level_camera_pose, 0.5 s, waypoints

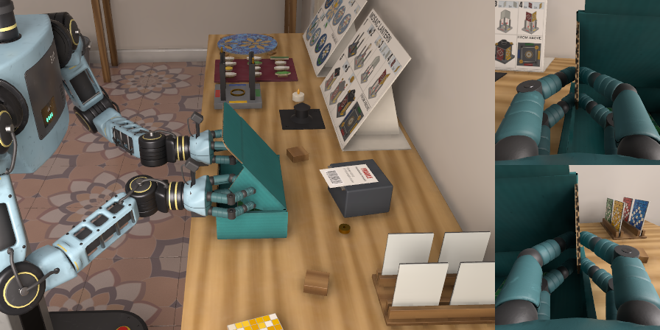R -2 661 932, 100 -1 -1, -1 3 -100, 0, tips 18 -8 131, 19 8 131, -19 9 131, -19 -7 131. L -8 659 1138, 100 -1 7, 7 -3 -100, 0, tips 19 6 130, 19 -6 130, -19 -6 130, -19 6 130. Base. Camera 766, 0 53 85, 100 1 0
R499665483600499499499503400000t500500500i500500500m500500500r500500500 L498665534600499507507497400000t500500500i500500500m500500500r500500500 B500500500

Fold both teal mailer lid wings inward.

R500665483600499499499503400026t500487500i500513500m500516500r500486500 Lt500476485i500536472m500536470r500465473
